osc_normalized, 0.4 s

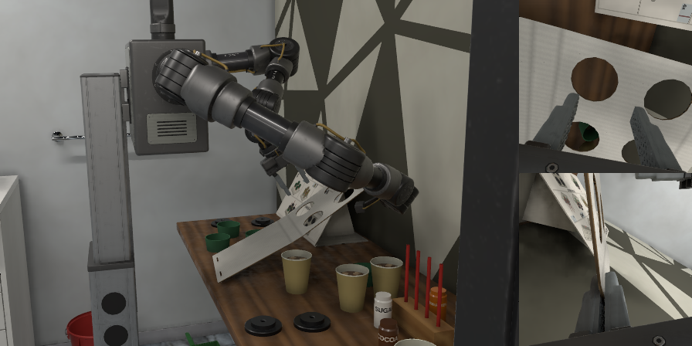R 597 -73 260, 4 100 -6, -67 7 74, 2. L 438 84 230, 51 -13 -85, 85 -6 52, 56. Base. Camera -91 -1553 614, 24 95 -20, 97 -25 -1

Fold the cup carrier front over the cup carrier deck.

[0.055, -0.010, -0.161, -0.037, -0.364, 0.002, 1.00, -0.366, 0.090, -0.256, -0.115, 0.267, -0.040, 0.71, 0.000, 0.000, 0.000]
